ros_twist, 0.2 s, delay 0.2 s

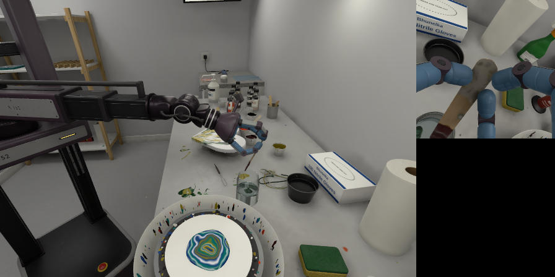R 818 457 243, 79 48 -38, 52 -85 0, 18, tips 0 -22 133, 12 8 131, -12 8 131. Camera 1054 -43 541, -59 65 -47, 75 66 -3

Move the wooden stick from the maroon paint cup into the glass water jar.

twist: {linear: {x: 0.000, y: 0.000, z: -0.117}, angular: {x: -0.04, y: 0.06, z: 0.00}}
gripper: {position: 0.003}
thumb: {thumb_x: 0.000, thumb_y: 0.000, thumb_z: 0.000}
index: {index_x: 0.000, index_y: 0.000, index_z: 0.000}
middle: {middle_x: 0.000, middle_y: 0.000, middle_z: 0.000}
